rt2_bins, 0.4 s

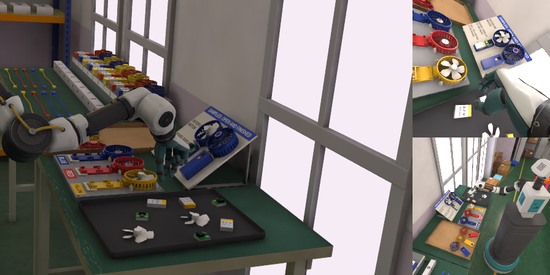R 514 -402 83, 0 1 -100, 91 41 0, 26, tips 15 26 124, 23 67 125, 6 67 125, -10 40 66, -22 39 60. Base. Camera -484 -1575 645, 67 69 -28, 73 -67 9

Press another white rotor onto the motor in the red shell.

0 124 64 120 128 128 74 186 128 128 128 128 128 128 128 128 128 128 128 128 128 128 128 128 128 128
